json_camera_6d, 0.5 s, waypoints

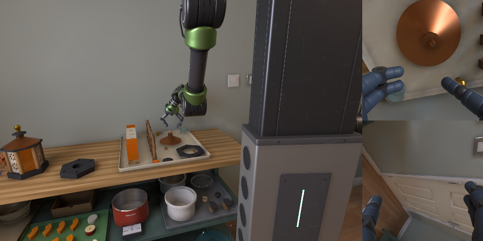R 559 -92 1088, 10 27 96, 3 -96 27, 126, tips 0 -75 146, 12 74 147, -12 74 147. L -56 37 1270, 1 93 36, -100 -1 6, 54, tips 0 36 133, 12 -35 134, -12 -35 134. Base. Camera 487, -3 -96 -29
{"right": {"position": [0.559, -0.092, 1.088], "rotation": [-0.994, 0.000, 0.107, 0.029, -0.963, 0.269], "gripper": 0.126, "thumb": [0.000, -0.075, 0.146], "index": [0.012, 0.074, 0.147], "middle": [-0.012, 0.074, 0.147]}, "left": {"position": [-0.056, 0.037, 1.270], "rotation": [-0.061, 0.361, -0.930, -0.998, -0.011, 0.061], "gripper": 0.054, "thumb": [0.000, 0.036, 0.133], "index": [0.012, -0.035, 0.134], "middle": [-0.012, -0.035, 0.134]}, "base": [0.000, 0.000, 0.000]}

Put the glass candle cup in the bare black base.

{"right": {"position": [0.559, -0.092, 1.088], "rotation": [-0.994, 0.000, 0.107, 0.029, -0.963, 0.268], "gripper": 0.126, "thumb": [0.000, -0.075, 0.146], "index": [0.012, 0.074, 0.147], "middle": [-0.012, 0.074, 0.147]}, "left": {"position": [0.010, 0.027, 1.368], "rotation": [-0.258, 0.413, -0.874, -0.964, -0.046, 0.263], "gripper": 0.054, "thumb": [0.000, 0.036, 0.133], "index": [0.012, -0.035, 0.134], "middle": [-0.012, -0.035, 0.134]}, "base": [0.000, 0.000, 0.000]}
